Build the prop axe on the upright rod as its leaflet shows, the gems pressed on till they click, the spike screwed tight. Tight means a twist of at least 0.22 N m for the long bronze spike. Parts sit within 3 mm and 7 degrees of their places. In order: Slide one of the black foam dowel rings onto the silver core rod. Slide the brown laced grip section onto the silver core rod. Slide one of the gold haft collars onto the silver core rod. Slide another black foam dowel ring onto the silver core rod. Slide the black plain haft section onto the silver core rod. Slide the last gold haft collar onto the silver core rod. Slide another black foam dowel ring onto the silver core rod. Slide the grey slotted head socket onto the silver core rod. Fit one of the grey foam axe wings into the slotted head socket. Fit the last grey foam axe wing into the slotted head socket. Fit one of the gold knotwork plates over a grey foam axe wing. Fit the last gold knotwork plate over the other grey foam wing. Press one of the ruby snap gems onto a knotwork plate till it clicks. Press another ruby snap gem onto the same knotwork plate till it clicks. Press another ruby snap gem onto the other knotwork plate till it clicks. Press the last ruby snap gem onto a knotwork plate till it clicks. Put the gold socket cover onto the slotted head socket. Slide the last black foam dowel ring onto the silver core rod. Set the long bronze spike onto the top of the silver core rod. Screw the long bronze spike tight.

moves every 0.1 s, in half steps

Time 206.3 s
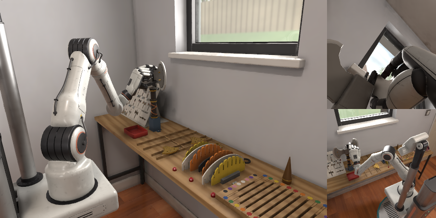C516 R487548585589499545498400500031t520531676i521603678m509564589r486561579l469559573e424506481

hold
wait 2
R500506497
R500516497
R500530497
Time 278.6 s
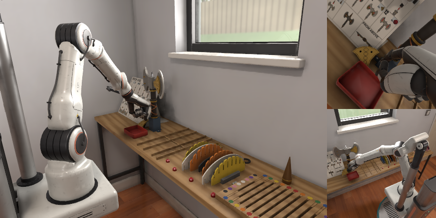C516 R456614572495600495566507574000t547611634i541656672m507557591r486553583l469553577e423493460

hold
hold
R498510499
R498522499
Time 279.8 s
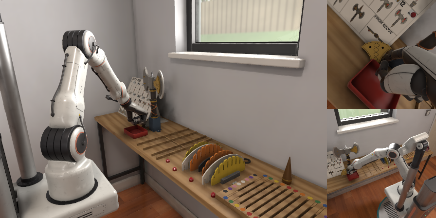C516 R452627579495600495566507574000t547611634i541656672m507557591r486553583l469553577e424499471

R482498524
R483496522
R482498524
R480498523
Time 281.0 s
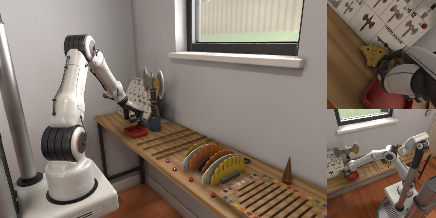C516 R445627587496600494566507575000t547611634i541656672m507557591r486553583l469553577e422503477

R501490496
R500480494
R491472495
R479472497
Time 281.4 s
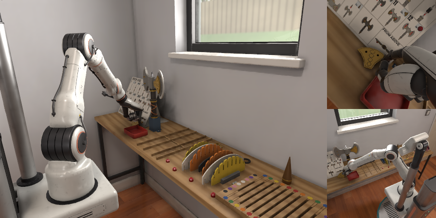C516 R445624587495600495566507575000t547611634i541656672m507557591r486553583l469553577e421501475

R465484501
R458496506
R459506507
R469510505
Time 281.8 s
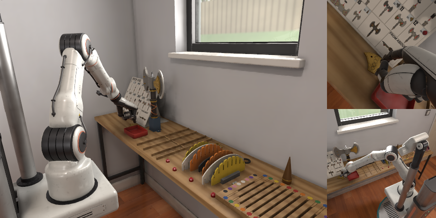C516 R436623589496600494566507575000t547611634i541656672m507557591r486553583l469553577e418501475

R480514501
R493518499
R498516499
R500514497
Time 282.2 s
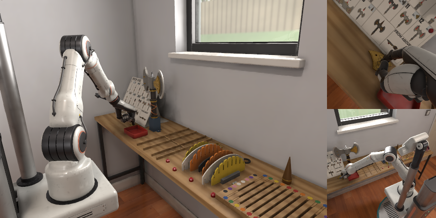C516 R434627589496600494566507575000t547611634i541656672m507557591r486553583l469553577e417503478

hold
hold
hold
R501500498
hold
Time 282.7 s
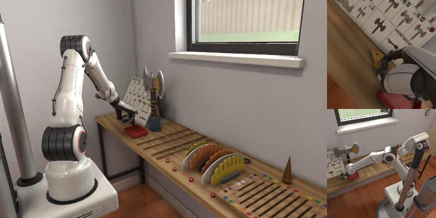C516 R434628589496600494566507575000t547611634i541656672m507557591r486553583l469553577e417503478

hold
R498498499
hold
hold
R501500498
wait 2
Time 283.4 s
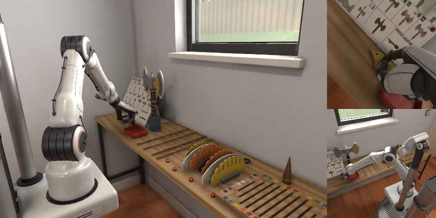C516 R434628589496600494566507575000t547611634i541656672m507557591r486553583l469553577e417503478

hold
R493500496
R485500495
R481500497
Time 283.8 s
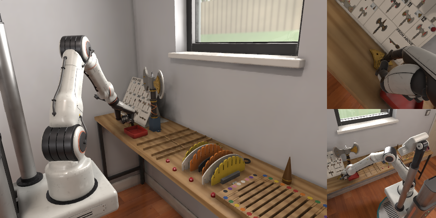C516 R432628589496600495566507575000t547611634i541656672m507557591r486553583l469553577e417503478

R479502497
R479502497i501499500
R478502494
R473502495
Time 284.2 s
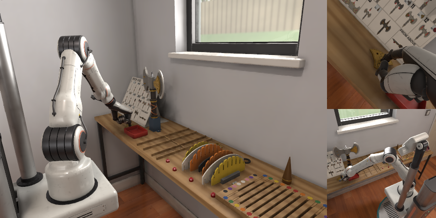C516 R428629588496600495566506575000t547611634i541657672m507557591r486553583l469553577e415503478

R467500495i500498501
R467500495499500502500
R467500495
R467500495i500498501
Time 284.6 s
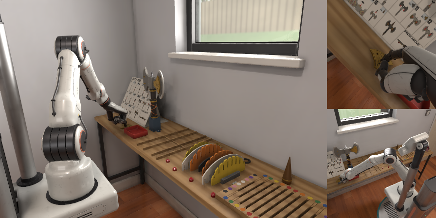C516 R420629588496600495566506575000t547611634i541657672m507557591r486553583l469553577e412503478

R467500495
R471502496i500497501
R480502496
R488500495
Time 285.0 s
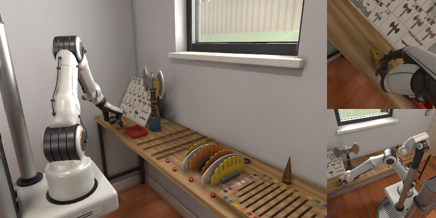C516 R415629588496600495566506575000t547611634i541657672m507557591r486553583l469553577e410503478

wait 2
R501502498
hold
R501500498
R501496498i500498501
R501488498
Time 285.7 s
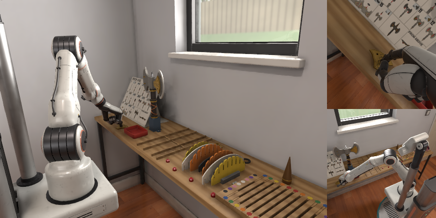C516 R414628588496600495566506575000t547611634i541655672m507557591r486553583l469553577e410503478

R501472498
R501460498i500501500
R501454498i500502499
R501458498
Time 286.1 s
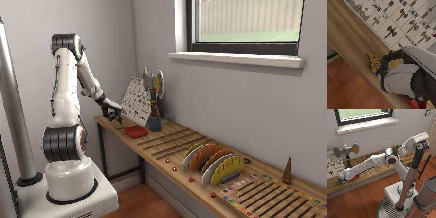C516 R414621587495600495566507575000t547611634i541655673m507557591r486553583l469553577e410501474

R500468497
R500480497
R500490500
hold
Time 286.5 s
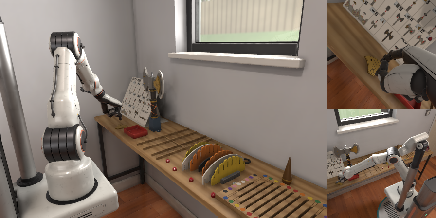C516 R414616587495600495566507575000t547611634i541656672m507557591r486553583l469553577e410499472

hold
hold
hold
R500498497t499491511i497499501
Rt495461534i490497503m501501504r500501502l500500501
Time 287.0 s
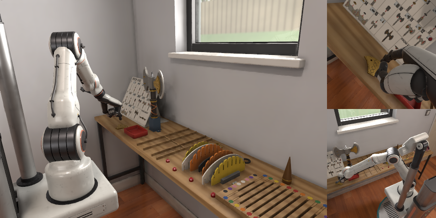C516 R414616587495600494566507575000t546605642i539656673m508557591r486553583l469553577e411500473

Rt487423543i488494504m501503510r500500502l501500502
Rt482395527i489493503m501502509r500502507l501501504
Rt481419506i490495501m501502508l501501504
Rt487454494m500503506r500501504l501500502
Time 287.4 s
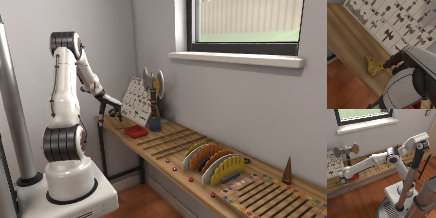C516 R414616587495600494566507575081t528501680i525649676m509560602r486555590l470554581e411500473

Rt494483496m500502504r500501502l501500502
Rr500501502l501501502
hold
Rr500501502l500501501
Rl500501501
hold
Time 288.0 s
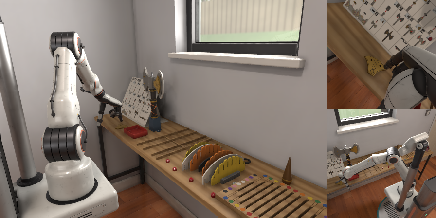C516 R414616587495600495566507575099t522484675i521648676m509562606r486557593l470555585e411500473

R503498500t499508501i500490502
R505500504502500501500t499513501i500484502
R509500513505500504500t500515501i500484501
R516500527510498506500t500512500i500488500
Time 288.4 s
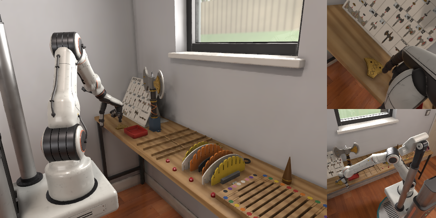C516 R416617590494600497566507575075t521500677i521630678m509562606r486557594l470556585e411500473

R524502539513498509500t500512500i500488500
R531504550516498512500t500512500i500488500
R534504558519498511500t500512500i500488500
R532504554519498511500t500511500i500489500
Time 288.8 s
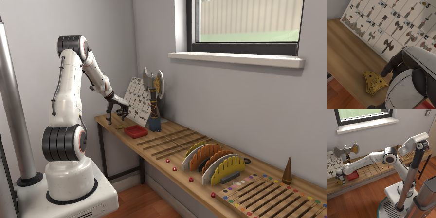C516 R421618601487599506564504577054t521513677i521616678m509562606r486557594l470556585e415503477

R526502543516498509500t500510500i500495500
R518500528513500506500t500499500
R513498516509500505500t500504500i500493500m500500498r500500499l500500499
Rt500501500i500498500m500501500r499500500l501500500
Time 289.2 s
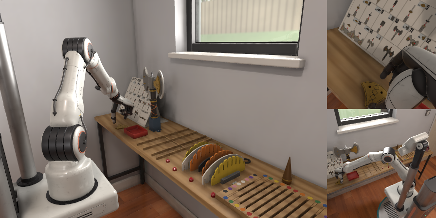C516 R425619609481597514563501578042t521521677i521607678m509562605r486557593l470556584e418505480

Ri500499500
Rt500502500i500502500m500500501r500500501
R498498499i500501500
hold
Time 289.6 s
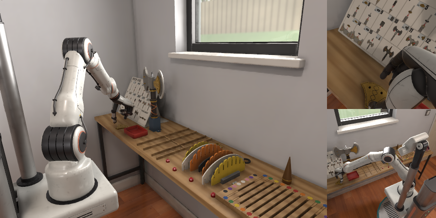C516 R425619609481597515563500578041t521523677i521609678m509562606r486557594l470555585e418505480

R500506500
R500514500
R498526499
R498532499
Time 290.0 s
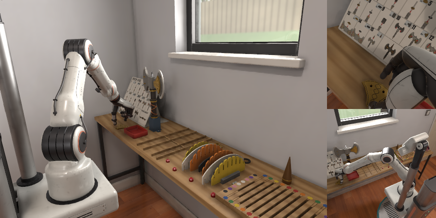C516 R425623609481597515563500578041t521523677i521609678m509562606r486557594l470555585e418506482

R498532499
R500526500
R501518498
R500512497
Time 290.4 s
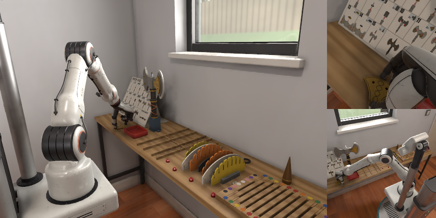C516 R425629609481597515563500578041t521524677i521609678m509562606r486557594l470555585e418509485

R500504497
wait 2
R501500498
R501498498t500503500
Rt500505500
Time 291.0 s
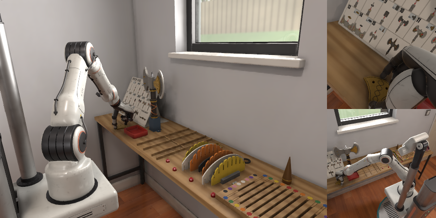C516 R425629609481597515563500578040t522524677i521609678m509562606r486557594l470555585e418509485

hold
Rt500505500
Rt500505500
R498498499t499505500i500499500
Rt499506500i500499500
R500498497i500499500
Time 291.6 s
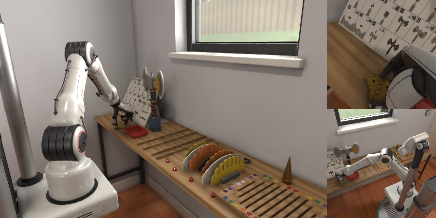C516 R425629609481597515563500578037t521528677i521611678m509562606r486557594l470555585e418509485

R501498498t500506500
R501498498t500506500
Rt500506500
R500498497t500506500
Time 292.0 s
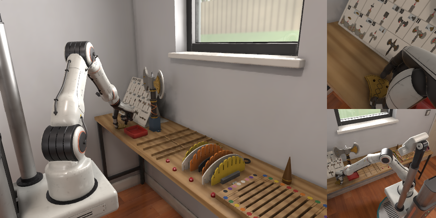C516 R425628609481597515563500578031t522535677i521611678m509562606r486557594l470555585e418508485

Rt500505500
R500498497t499505500
Rt499506500
Rt500506499
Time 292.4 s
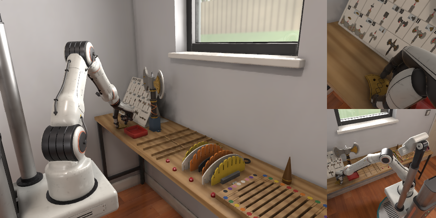C516 R425628609481597515563500578025t521540678i521611678m509562606r486557594l470555585e418508485

R500496500t500506498i500493499m500500499r500500499l500500499
Rt502518494i502479497m500500496r500501496l500500497
Rt503530489i504466493m500499495r500500496l501500496
R500496497t503535487i504463491m500500495r500500496l501501496
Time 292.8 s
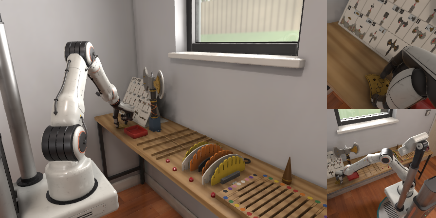C516 R425628609481597515563500578024t522541677i522611678m509562602r486557591l470556582e418508485

R500494497m500500495r500500496l501501496
R500490497m500500496r500500496l501501496
R500484497m500500496r500501496l500501497
R501474498m500500496r500501496l500501497
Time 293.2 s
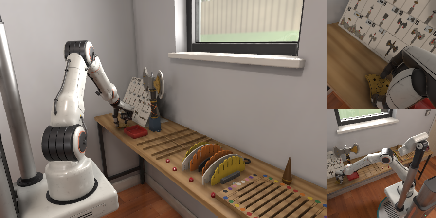C516 R425627609481597515563500578024t522541677i521611678m509562597r486557586l470557577e418508484

R501466498m500500496r499501496l500501497
R500470497m500500496r499501497l500501497
R498480499
R498490499m500502498r500502498l500501498
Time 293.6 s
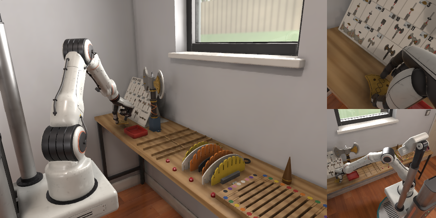C516 R425621609481597515563500578024t522541677i521611678m509562591r486558581l469558573e418506482

hold
hold
R500494500501498498500m500501499r499502499
R499486504502496494500
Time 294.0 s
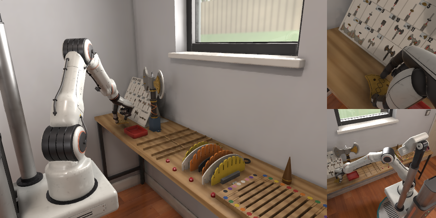C516 R425620609481597515563500578026t522541677i521611678m509564590r486560580l469559572e418506481

R496474510504490490500
R494462516505484488500
R494452522507480482500
R493446526510478479500
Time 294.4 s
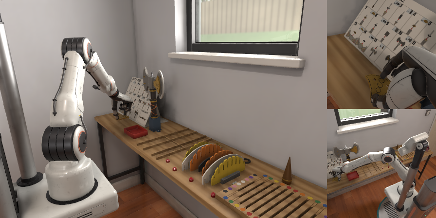C516 R424613613490598517553491584026t522541677i521611678m509564589r485561579l469559572e417505480

R492442528510476479500
R494440529510474477500
R495438527510476477500
R498440524510478477500
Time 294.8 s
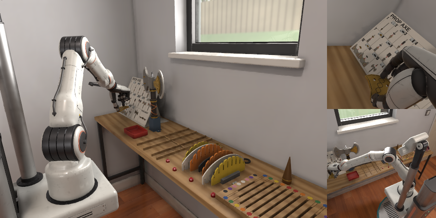C516 R424602619501598522536479591026t522541677i521611678m509564589r485561579l469559572e416503479

R500440524509478474500
R500444524508478472500
R502444523508478472500
R504444520508480472500
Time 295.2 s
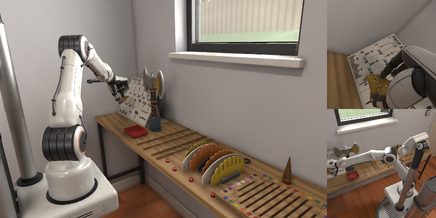C516 R425588626519594529511468594026t522541677i521611678m509564589r485561579l469559572e416503477

R507444517508482472500
R509448513506482471500
R515452510506484468500
R518454507505486467500
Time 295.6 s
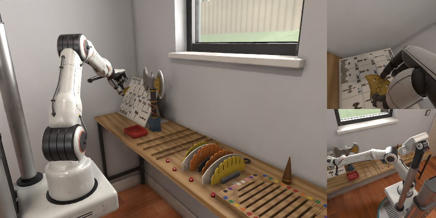C516 R428576630535586537490464593026t522541677i521611678m509564589r485561579l469559572e415501476

R521460503502486467500
R527464497502488467500
R530470489499492467500
R533472483498494466500
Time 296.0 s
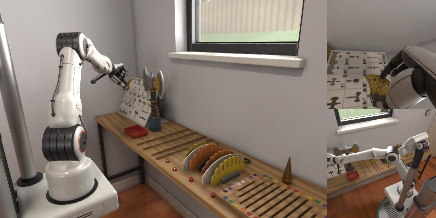C516 R433569631550576541475468591026t522541677i521611678m509564589r485561579l469559572e416500474

R537478476499494465500
R540484469498496466500
R540486463496498465500
R542490457496498465500
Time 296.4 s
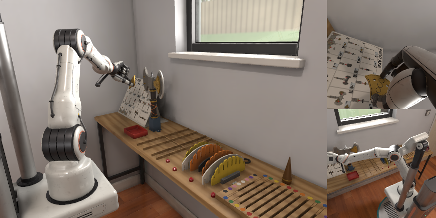C516 R444563624569559542463480590026t522541677i521611678m509564589r485561579l469559572e416497469

R542492452496498465500
R540492447497500463500
R534492445499498465500
R529490445499496467500
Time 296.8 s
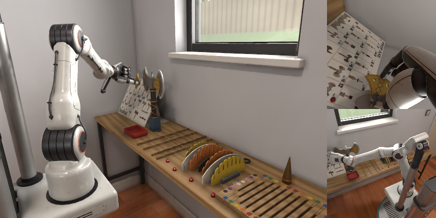C516 R452561615580542543457491590026t522541677i521611678m509564589r485561579l469559572e417493461

R523490451501498472500
R520494464501498477500
R520496483499500486500
R520498499500502494500
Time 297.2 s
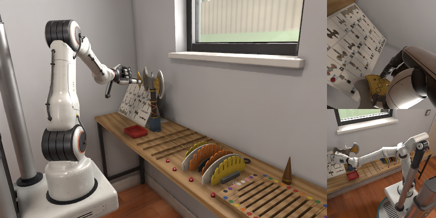C516 R457558606585525546453499588026t522541677i521611678m509564589r485561579l469559572e417491455

R511500502
hold
hold
hold
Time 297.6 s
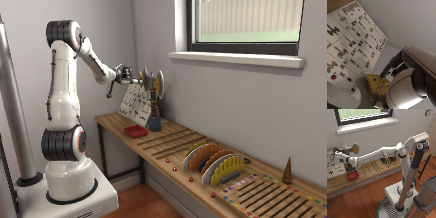C516 R459558607586524545454500589026t522541677i521611678m509564589r485561579l469559572e417491456

R508498494496500502500
R516498490495498503500
R521498491496498505500
R521500497497500503500
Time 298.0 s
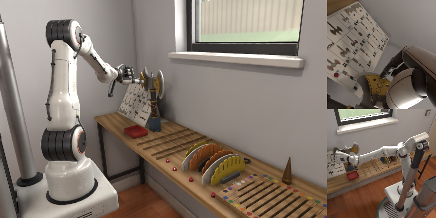C516 R462559606585527545453502588026t522541677i521611678m509564589r485561579l469559572e418491455

R521498503
R516498506
R510498504500502500500
R506498502500504500500
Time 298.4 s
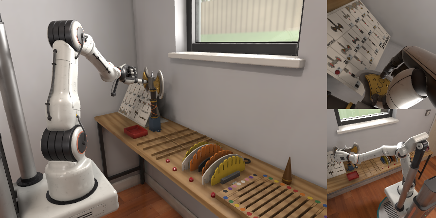C516 R465559607585528544454502589026t522541677i521611678m509564589r485561579l469559572e419491456

hold
hold
hold
hold
R501498498502500501500
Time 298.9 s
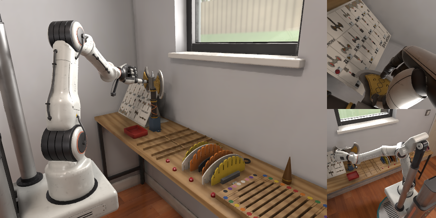C516 R465559607586528543455502589026t522541677i521611678m509564589r485561579l469559572e419492457

R501500498
hold
hold
hold
R498496499
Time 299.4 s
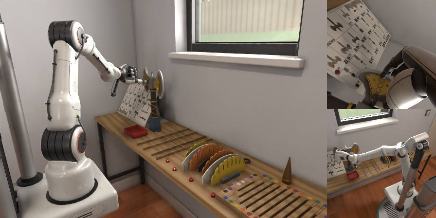C516 R466559607586528543455501589026t522541677i521611678m509564589r485561579l469559572e419492457

R498494499
R500496500
hold
R500500497
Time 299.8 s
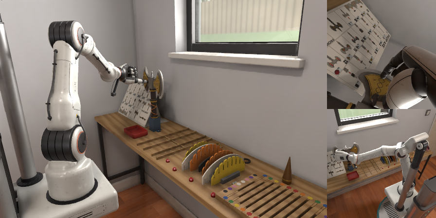C516 R466559607586528543455501589026t522541677i521611678m509564589r485561579l469559572e419492457

R500500497
hold
R500496500
hold
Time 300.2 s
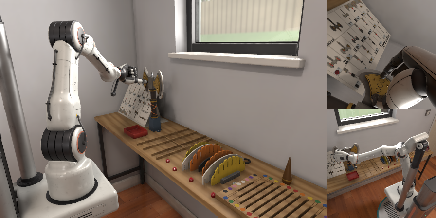C516 R465559608586528543455501589026t522541677i521611678m509564589r485561579l469559572e419492457

R498496499
hold
R498498499
R500500497
R500500497
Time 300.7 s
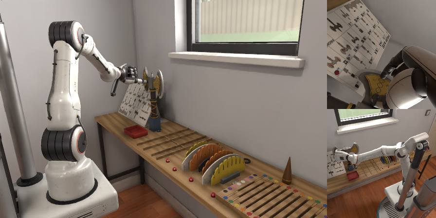C516 R465559608586528543455501589026t522541677i521611678m509564589r485561579l469559572e419492457

hold
R500496500
hold
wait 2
R498498499t503531490i504466493m500499501r500500501l500500501
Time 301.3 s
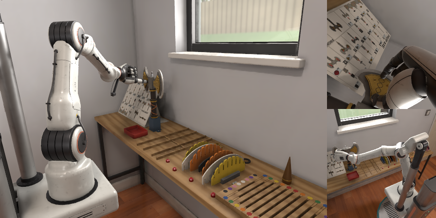C516 R465559608586528543455501589026t522541677i521611678m509564589r485561579l469559572e419492457

Rt501513496i502478497m500498507r501497504l500500504
R497498503t500492499i501493499m500499508r500499507l501497509
R496498505t500485500i500499500m500498511r500498507l501497509
R496498505t500486500m500499510r500499505l501498506
